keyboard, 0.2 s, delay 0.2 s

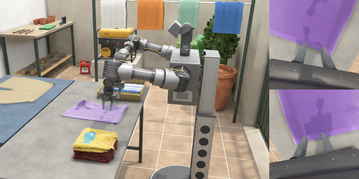R -131 828 1940, -12 99 -7, -98 -10 18, 40. L -172 828 1741, -10 99 13, 98 12 -17, 40. Base. Camera 923, 1 37 93, 100 -1 0

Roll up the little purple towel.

R> d24 f11 s6 l1 L> d25 f12 s5 k1 l1
